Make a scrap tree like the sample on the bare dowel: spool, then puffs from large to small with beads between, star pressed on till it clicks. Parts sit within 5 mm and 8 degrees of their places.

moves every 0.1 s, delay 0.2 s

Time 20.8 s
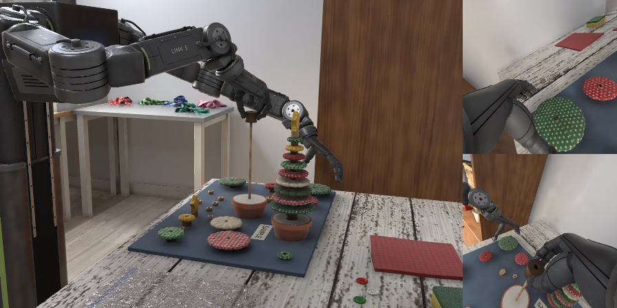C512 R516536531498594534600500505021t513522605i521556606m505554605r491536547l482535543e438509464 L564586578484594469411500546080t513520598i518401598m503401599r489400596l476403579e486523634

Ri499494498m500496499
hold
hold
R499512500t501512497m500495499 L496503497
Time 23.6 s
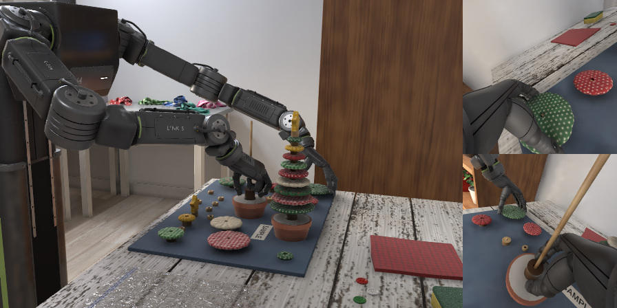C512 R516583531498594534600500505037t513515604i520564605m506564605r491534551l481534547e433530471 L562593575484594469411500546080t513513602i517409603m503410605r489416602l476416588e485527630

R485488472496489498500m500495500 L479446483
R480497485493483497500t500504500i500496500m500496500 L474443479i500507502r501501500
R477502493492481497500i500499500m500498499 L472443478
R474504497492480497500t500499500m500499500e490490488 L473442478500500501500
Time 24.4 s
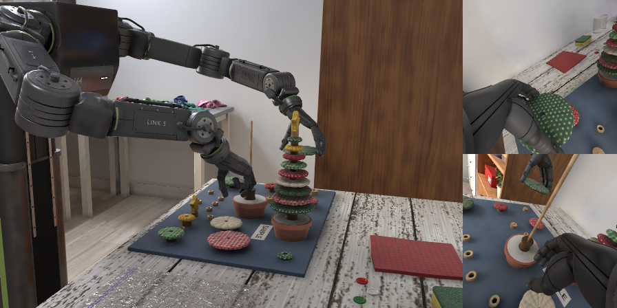C512 R506580518496597522594496534027t513519604i520560605m506558605r491533555l482533550e425522459 L549561563485594470411500545080t513513602i518410604m503410605r490416602l476416588e487509645

R478519506496488498500t500498501i500502501m500502501r500500501 L469447473e506476491
R483519507i500500501 L464457468e506481487
L457470463e507485481
R496503502i500499500 L452484459
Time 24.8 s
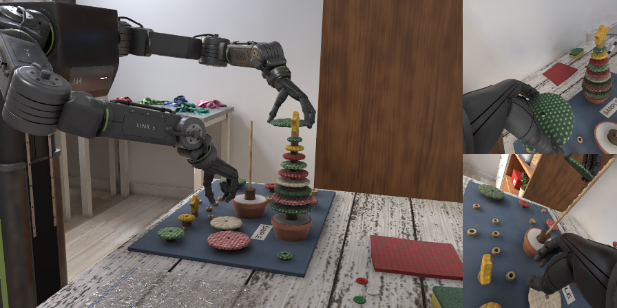C512 R497584518496599513585496552023t513522604i520558605m506557605r491534555l482533550e422521457 L540541554485594469411500545080t513513602i518410604m503410605r490416602l476416588e489501645

L451493458
L457502464
L467508472
L479509484
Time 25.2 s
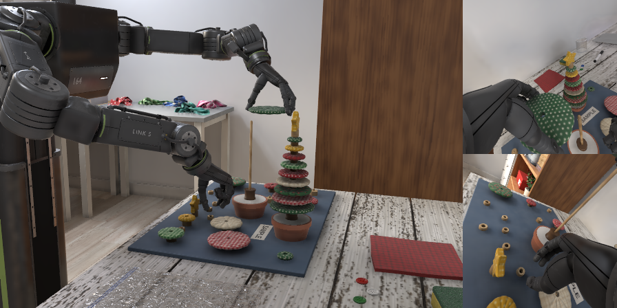C512 R495587519497599513584496554025t513520605i520558606m506558605r491534555l482533550e421523457 L525534540485594470411500545080t513513602i518410604m503410605r490416602l476416588e491497638

hold
L496501499
hold
hold
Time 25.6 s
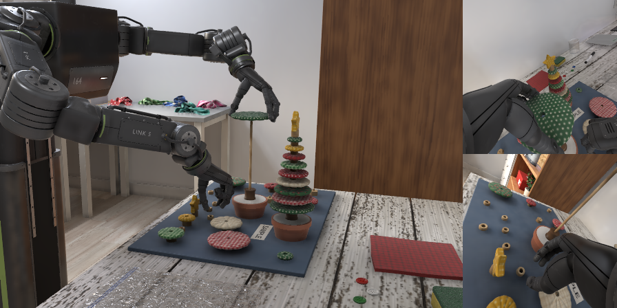C512 R495587519496599513584496554025t513520605i520558606m506558606r491534555l482533550e421523457 L516537532484594470411500545080t513513602i518410604m503410605r490416602l476416588e492499632

hold
L500501501
L500502501
L500504501
L499505501
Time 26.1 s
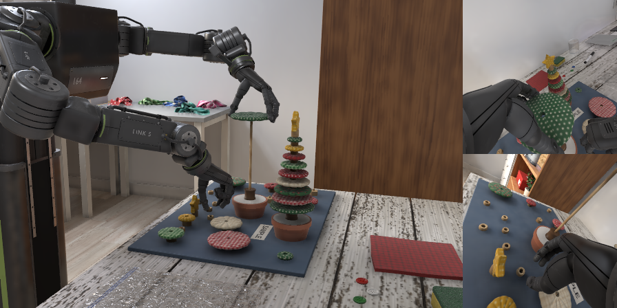C512 R495587519496599513584496554025t513520605i520558606m506558605r491534555l482533550e421523457 L516537532484594469411500546080t513513602i518410604m503410605r490416602l476416588e492499632

L499506501
L499506500
L499504500
hold
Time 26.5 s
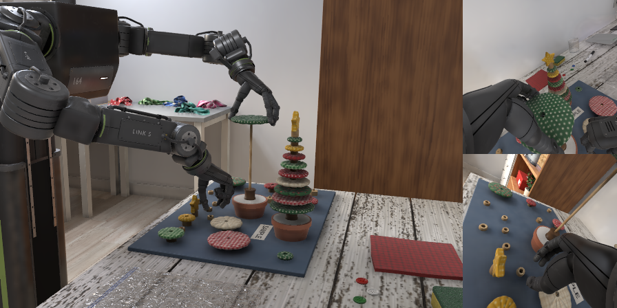C512 R495587519496599513584496554025t513520605i520558606m506558606r491534555l482533550e421523457 L516539532484594469411500546080t513513602i518410604m503410605r490416602l476416588e492500632

hold
L498500501
hold
L499501501
L499514501
L499532501
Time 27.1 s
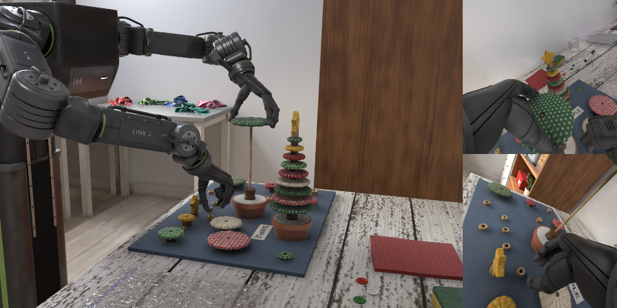C512 R495587519496599513584496554025t513520605i520558606m506558605r491534555l482533550e421523457 L516540532484594469411500546080t513513602i518410604m503410605r490416602l476416588e492501632

L499546501e497522498
L499551500e496525497
L499552500e495526496
L499552501t500488503i499506502m501506501r499502500e494527496
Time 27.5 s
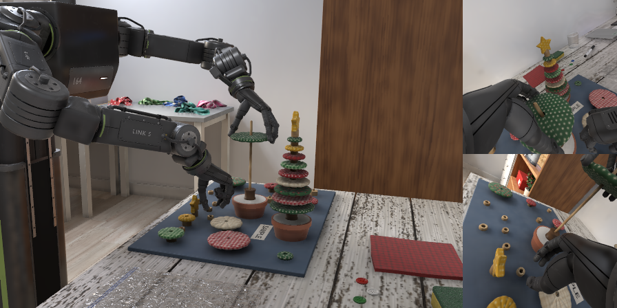C512 R495587519496599513584496554025t513520605i520558606m506558606r491534555l482533550e421523457 L516551532484594470411500546080t513513602i518410604m503410605r490416602l476416588e492505632

L499552501e494525494
L498552501
L498540501
L499526501
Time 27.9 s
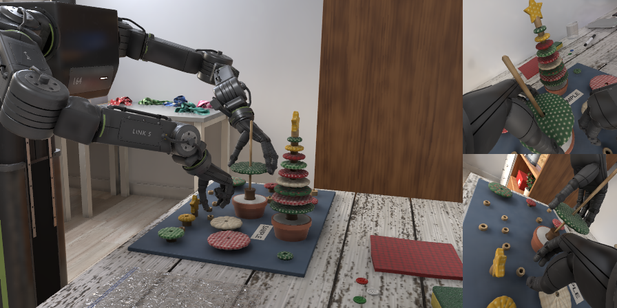C512 R495587519497599513584496554025t513520605i520558606m506558606r491534555l482533550e421523457 L516570532484594470411500546080t513513602i517410604m503410605r489416602l476416588e490514631

L499511501
L499504500t500490503i500505502m501505501r501501500
L499501500t500496501i500502501m500502500
L499501500t500501500i500500499m500499500r500499500
